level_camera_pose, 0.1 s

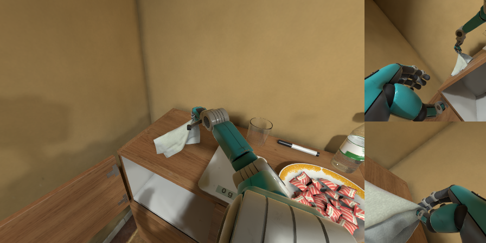R 47 333 521, -15 87 47, -27 -49 83, 0, tips 9 31 79, 13 38 82, 3 39 82, -8 35 81, -18 36 72. L -207 363 40, 34 56 76, -3 81 -59, 34, tips 10 -9 82, 14 -53 83, 2 -53 83, -8 -54 80, -18 -55 72. Head -60 33. Camera 1224, 0 55 84, 100 0 0
R512583380485587547473451583000t500500500i500500500m500500500r500500500l500500500 L448591260534556576497581441034t500500500i500500500m500500500r500500500l500500500 E500500

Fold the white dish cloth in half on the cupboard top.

R513581378483588545463452580000t503509496i500491497m501498499r500501500 L448591260534556576497581441035
